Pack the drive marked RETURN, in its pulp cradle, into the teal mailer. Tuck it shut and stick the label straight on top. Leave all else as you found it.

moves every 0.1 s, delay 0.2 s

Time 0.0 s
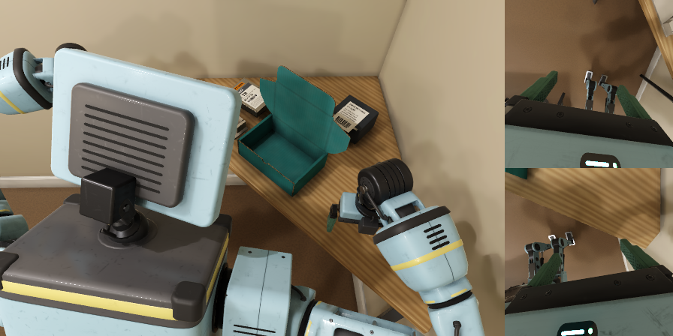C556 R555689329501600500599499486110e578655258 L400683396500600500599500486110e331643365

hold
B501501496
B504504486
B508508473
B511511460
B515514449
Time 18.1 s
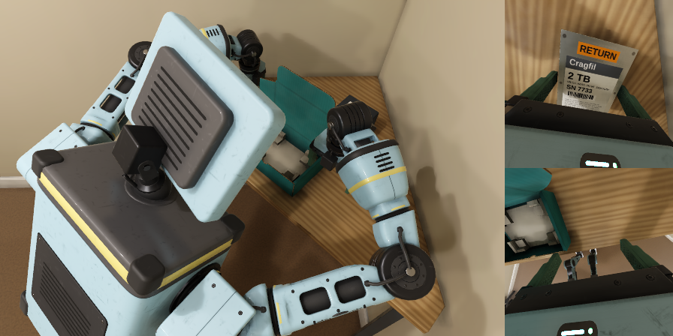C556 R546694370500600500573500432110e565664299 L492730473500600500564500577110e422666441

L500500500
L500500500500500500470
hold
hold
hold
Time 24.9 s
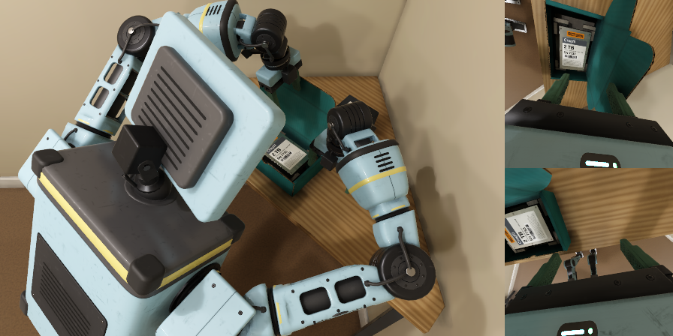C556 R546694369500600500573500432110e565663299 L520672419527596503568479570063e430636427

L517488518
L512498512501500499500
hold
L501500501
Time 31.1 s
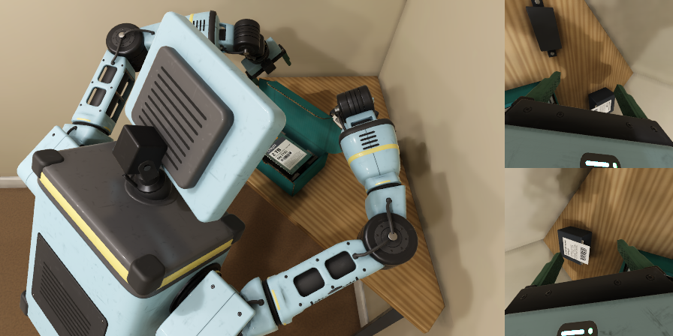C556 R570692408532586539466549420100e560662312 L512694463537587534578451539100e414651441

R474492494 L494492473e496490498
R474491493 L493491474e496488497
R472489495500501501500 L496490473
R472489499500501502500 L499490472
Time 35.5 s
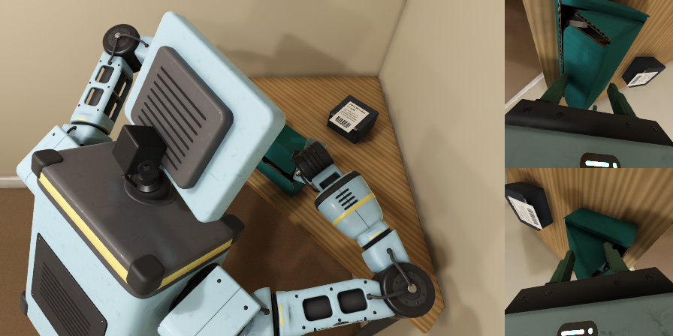C556 R534706390508581558467556424054e567674292 L508705408549587502565462566073e412652442

R501499499500500500503 L499513501500499500493
R507495494 L498511499496499504500
R516491492 L497509498491500509494
R525493507503504499500 L495509496489500512500
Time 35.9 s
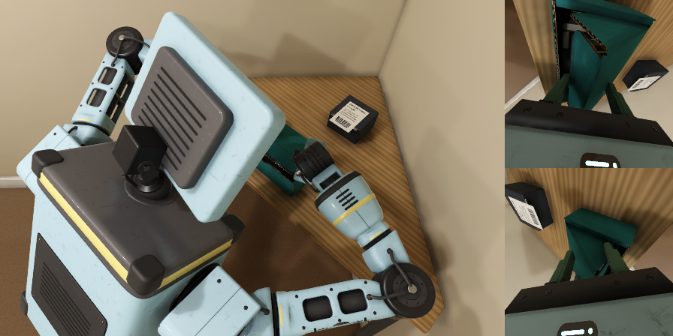C556 R535705389508581558467557424057e567673291 L509710409548588500565465568067e413655442

R529497527507507498500 L493510494488500512510
R528501539508509497500 L492512492489500511500
R527502543508509496500e495504528 L492512493492500509514
R526503545508509496500e494504529 L493514493495501506500
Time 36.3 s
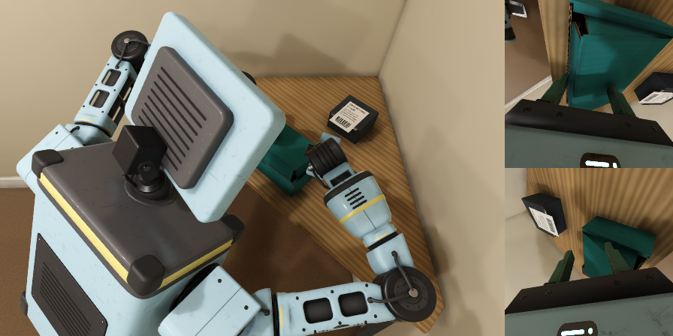C556 R545702396513577562463562431057e567674291 L507713407535593487568484571072e415657442

R526503544508509496500e493506529 L495516496498500502506
R525504542508509496500e491508531 L497515497
R522502538508508497500e491507527 L499511499499500501500
R516501528506506498500 L499506499
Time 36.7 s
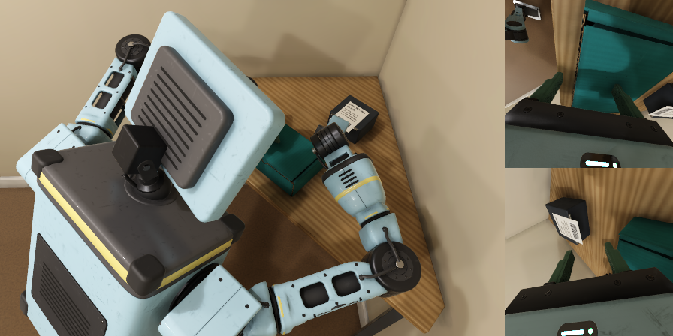C556 R557704418527568568458572445057e563677307 L505719405530594482569492572092e416661442

R510502517504504498500
R505501508
R502500503
hold
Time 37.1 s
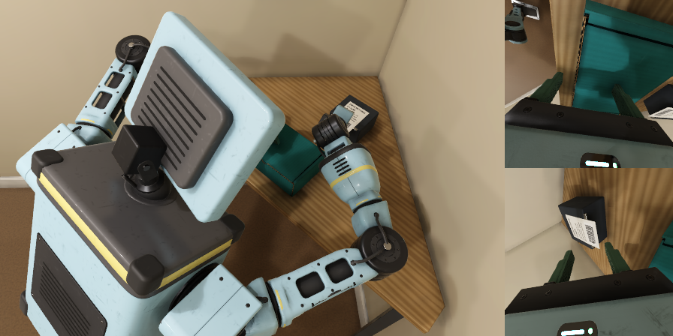C556 R562704426533563571456576453057e561679312 L505719405531593482569491572092e416661443

hold
hold
R504509504500501500492 L498494500
R508517509 L496482502498500502468
R508519512 L488471512499500501500
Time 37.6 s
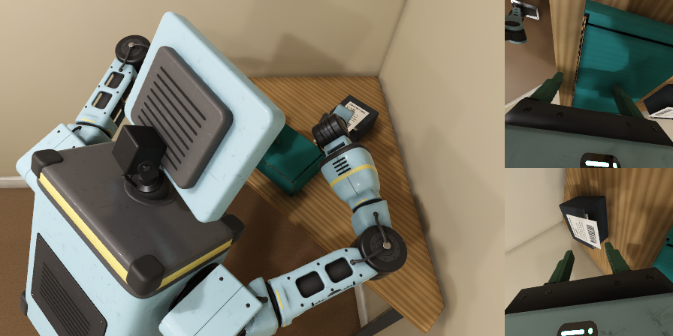C556 R562704427533562571456577453057e561679313 L505719404531594482569491572092e416661443

R507516513 L477470522e472487505
R506513512 L469476529e462492507
R506509510500501500460 L466482533e458498507
R504502507500500500460 L466485534e460501505
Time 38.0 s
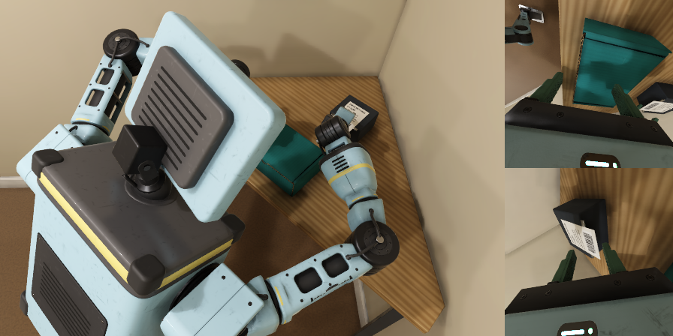C556 R566711432534562571456577453049e559682317 L498708411529594481569493572092e409657444

R503494504500500500465 L466485534e460501503
R505493503 L468486533e465502501
L471488530e469500499
L478491522e478502499
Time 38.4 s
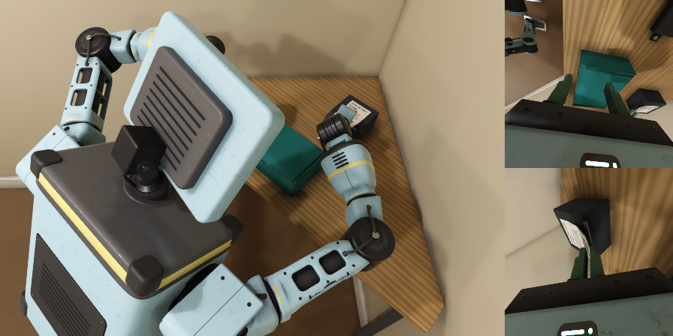C556 R567711434534562570455577454000e557682319 L482701425530594481569493572060e391657445

L486494514e487501499
L494498506
L498499502
hold
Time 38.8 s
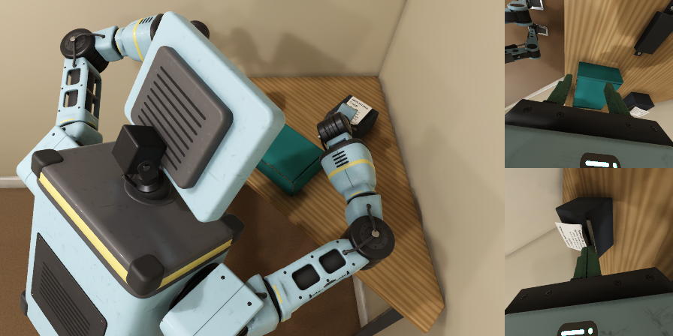C556 R568711435534562571456577454000e557682319 L474697434530594481569493572060e381658445

hold
R501495501
R503487503
R505478505
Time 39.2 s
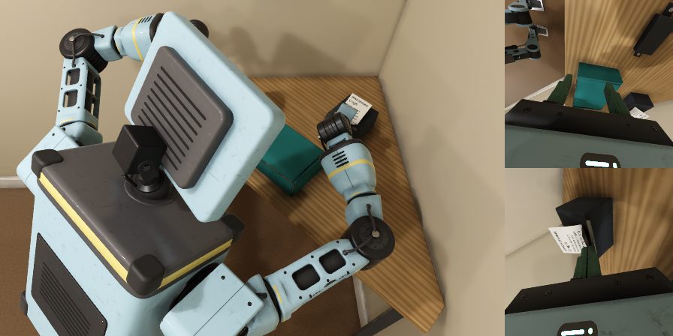C556 R568711435534562571456577454000e557682319 L473697434529594481569493572060e380657445

R506474506500500500500
R504468505
R499464501
R482472492
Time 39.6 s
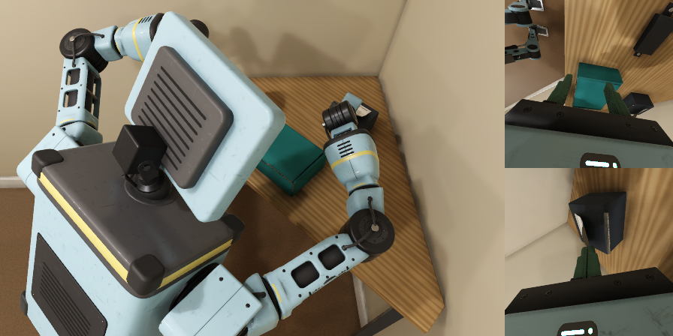C556 R570701437534562570456577453000e556678322 L473697434529594481569493572060e380657445

R465484482
R455493477
R452498476e505495490
R452501476e504494491
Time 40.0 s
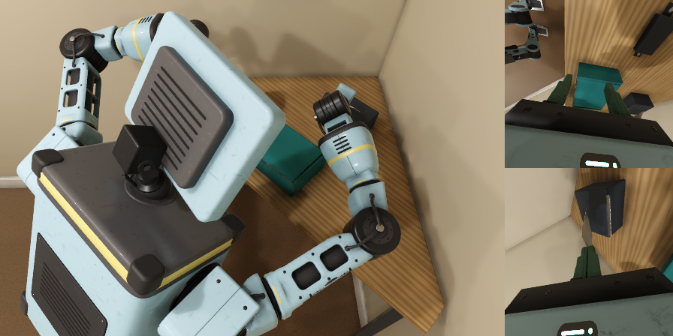C556 R559690432534562571456577454000e557672320 L473697434529594481569493572060e381657445

R452501475499499500500
R451501475
R452501476
R453501477500500501500
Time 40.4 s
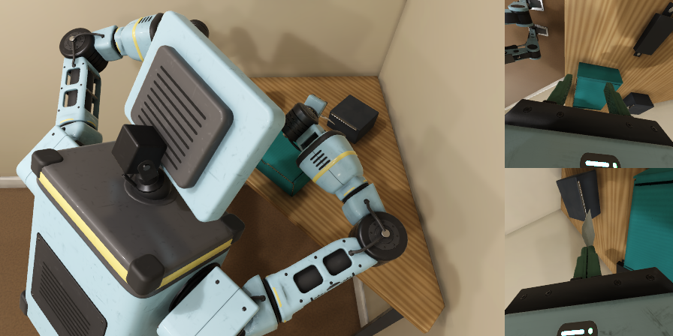C556 R539691420534562571456577453000e559670316 L474697434529594481569493572060e380657445

R456501479
R467501484
R479501490
R491501495
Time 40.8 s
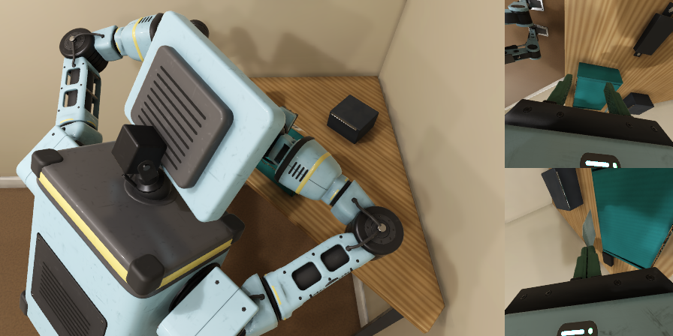C556 R520691410533562571456577453000e557669319 L473697434529594481569493572060e380657445

hold
R499500500
hold
hold
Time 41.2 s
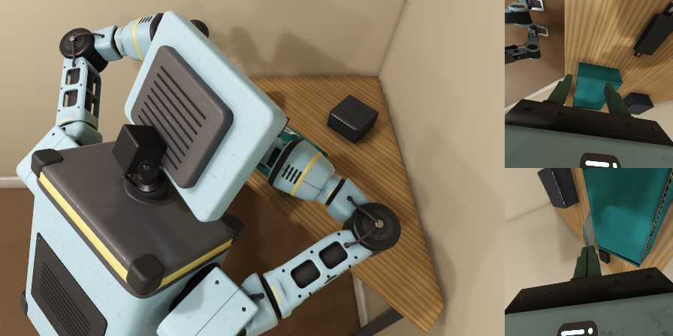C556 R516691408534562571456577453000e556669321 L474697434529594481569493572060e380657445

hold
R500508499
R499516498
R497520497e501507499
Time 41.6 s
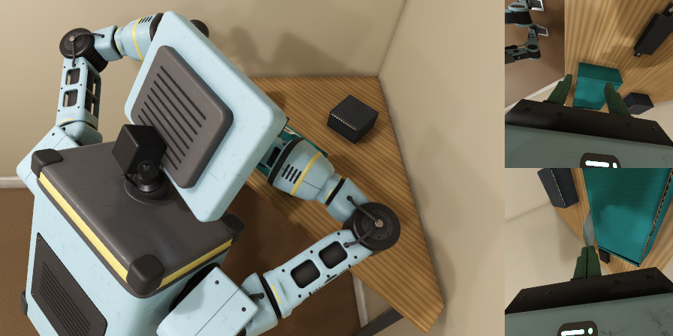C556 R516691408534562571456577453000e556669321 L473697434529594481569493572060e380657445

R496521496500501500500
R495520494
R494518494
R494516494
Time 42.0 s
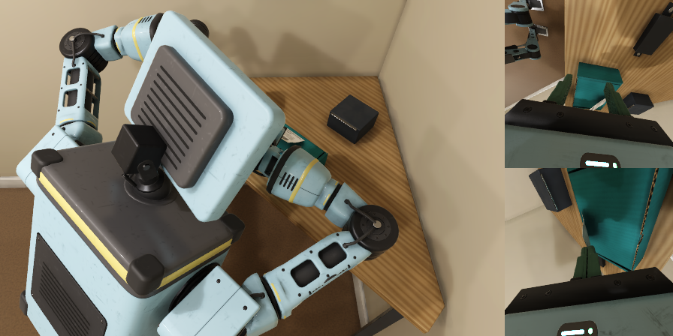C556 R515700407534562570456577454000e557672321 L473697434529594481569493572060e380657445

R494516495
R496515496
R497514497
R498512497
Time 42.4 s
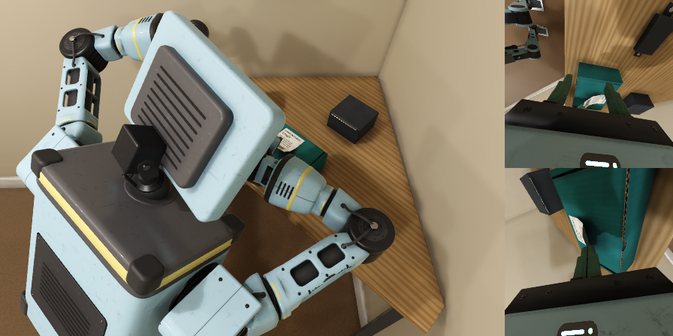C556 R512707405534562570456577454000e556677321 L473697434529594481569493572060e380657445

R499509498
R499505498
R499503499
hold
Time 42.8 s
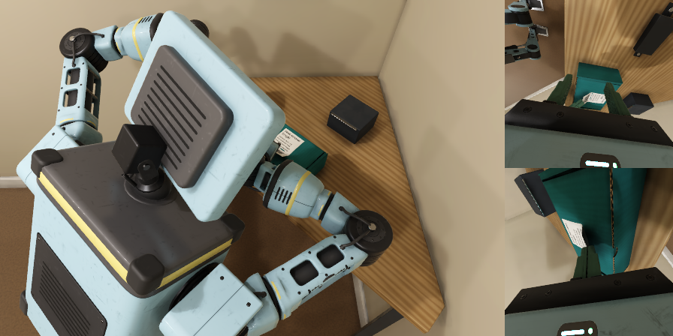C556 R512712404534562571456577454000e556680321 L473697434529594481569493572060e380657445

hold
R500500500500500500500
hold
hold
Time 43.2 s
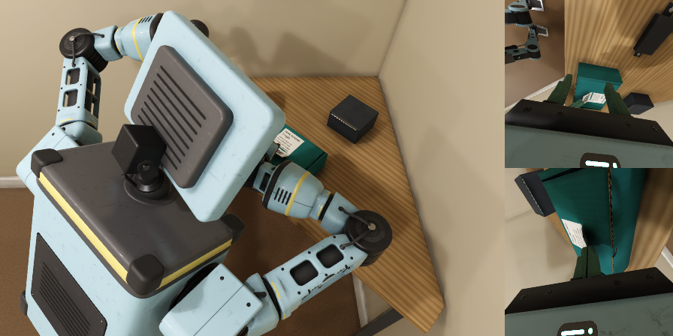C556 R512712404535561571457577454000e556680321 L473697434529594481569493572060e380657445

hold
R500500500500500500500
hold
hold
hold
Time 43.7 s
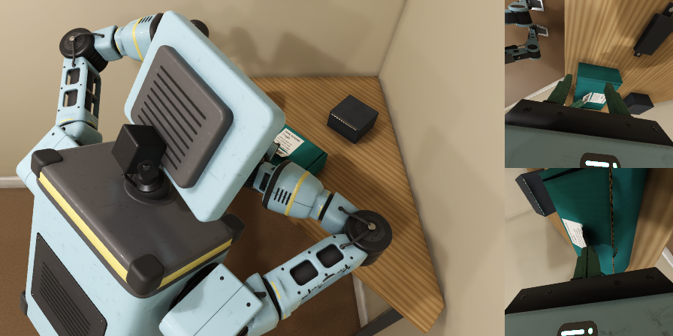C556 R512712404535561571457578454000e556680321 L473697434529594481569493572060e380657445

R500500500500500500514
hold
R500500500
hold
